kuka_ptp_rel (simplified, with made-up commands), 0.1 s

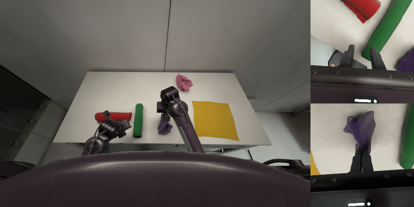R joints 1 -3 -22 108 -8 -110 30, 411 -63 1042, 0 0 -100, 0 100 0, 2. L joints -34 19 -11 134 -8 -78 59, 334 185 1021, 34 0 -94, 47 -87 17, 34. Torso joints 945. Base. Head 0 58. Camera 122 1 1642, 53 0 -85, 0 -100 0

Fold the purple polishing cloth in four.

R: GRIP(3.4)
